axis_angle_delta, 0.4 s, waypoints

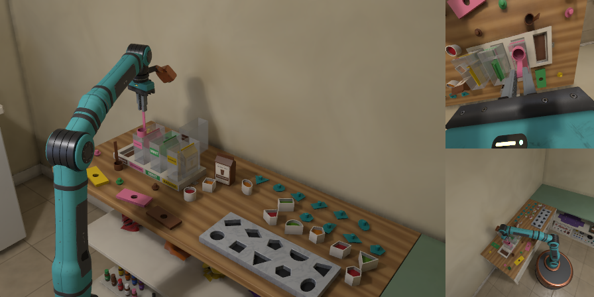R 531 459 275, 0 0 -100, -35 94 0, 13. Base. Camera -104 -1220 1103, 45 74 -50, 86 -51 2

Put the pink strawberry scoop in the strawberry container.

position: -0.3 -0.1 -7.3; gripper: 0.9
base: 0.0 0.0 0.0
